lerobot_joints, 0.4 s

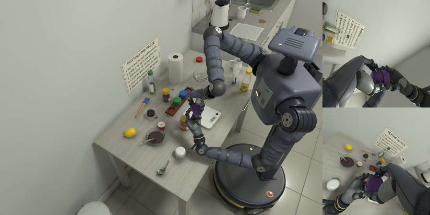R joints 124 2 -107 98 100 -102 142, 460 0 1079, 0 0 -100, 57 -82 0, 49, tips 17 13 124, 23 76 125, 5 78 125, -11 43 56, -22 42 51. L joints 12 4 -24 84 151 -63 30, 465 3 1044, -28 -24 93, -64 76 0, 38, tips 16 -19 124, 24 -70 125, 6 -74 125, -10 -43 56, -22 -42 50. Torso joints 679. Base. Camera 644 791 1957, 0 -68 -73, -99 8 -7
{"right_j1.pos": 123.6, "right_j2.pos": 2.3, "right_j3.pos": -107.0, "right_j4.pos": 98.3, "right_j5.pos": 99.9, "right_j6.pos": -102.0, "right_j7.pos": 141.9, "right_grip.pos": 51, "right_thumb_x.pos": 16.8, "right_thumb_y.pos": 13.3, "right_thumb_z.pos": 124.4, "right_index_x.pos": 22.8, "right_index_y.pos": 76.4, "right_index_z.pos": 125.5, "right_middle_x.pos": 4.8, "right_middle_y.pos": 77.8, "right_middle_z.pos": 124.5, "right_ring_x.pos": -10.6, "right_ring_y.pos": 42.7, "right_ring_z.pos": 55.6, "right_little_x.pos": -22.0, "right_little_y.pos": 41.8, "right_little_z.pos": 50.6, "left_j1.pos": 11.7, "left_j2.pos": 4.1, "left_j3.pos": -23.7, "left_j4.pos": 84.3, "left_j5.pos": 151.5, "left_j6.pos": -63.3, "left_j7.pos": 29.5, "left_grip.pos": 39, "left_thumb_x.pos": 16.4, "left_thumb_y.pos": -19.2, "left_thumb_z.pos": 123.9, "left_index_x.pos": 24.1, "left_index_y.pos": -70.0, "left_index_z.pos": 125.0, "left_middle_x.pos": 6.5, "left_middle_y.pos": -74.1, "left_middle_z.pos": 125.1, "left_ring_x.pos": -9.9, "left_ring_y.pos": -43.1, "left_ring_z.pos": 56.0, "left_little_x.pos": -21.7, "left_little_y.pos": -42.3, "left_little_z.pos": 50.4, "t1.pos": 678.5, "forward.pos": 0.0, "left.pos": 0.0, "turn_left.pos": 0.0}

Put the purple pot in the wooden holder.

{"right_j1.pos": 123.4, "right_j2.pos": 1.3, "right_j3.pos": -107.2, "right_j4.pos": 96.2, "right_j5.pos": 101.3, "right_j6.pos": -103.2, "right_j7.pos": 144.6, "right_grip.pos": 36, "right_thumb_x.pos": 29.2, "right_thumb_y.pos": 48.5, "right_thumb_z.pos": 115.3, "right_index_x.pos": 21.9, "right_index_y.pos": 60.6, "right_index_z.pos": 122.2, "right_middle_x.pos": 4.7, "right_middle_y.pos": 61.5, "right_middle_z.pos": 120.2, "right_ring_x.pos": -10.8, "right_ring_y.pos": 43.0, "right_ring_z.pos": 55.2, "right_little_x.pos": -21.6, "right_little_y.pos": 41.8, "right_little_z.pos": 50.6, "left_j1.pos": 11.2, "left_j2.pos": 3.7, "left_j3.pos": -23.5, "left_j4.pos": 84.8, "left_j5.pos": 151.2, "left_j6.pos": -62.8, "left_j7.pos": 28.7, "left_grip.pos": 23, "left_thumb_x.pos": 6.4, "left_thumb_y.pos": -51.0, "left_thumb_z.pos": 113.2, "left_index_x.pos": 23.2, "left_index_y.pos": -56.6, "left_index_z.pos": 122.1, "left_middle_x.pos": 6.2, "left_middle_y.pos": -56.2, "left_middle_z.pos": 118.4, "left_ring_x.pos": -10.2, "left_ring_y.pos": -42.5, "left_ring_z.pos": 55.8, "left_little_x.pos": -21.4, "left_little_y.pos": -42.3, "left_little_z.pos": 50.3, "t1.pos": 678.6, "forward.pos": 0.0, "left.pos": 0.0, "turn_left.pos": 0.0}
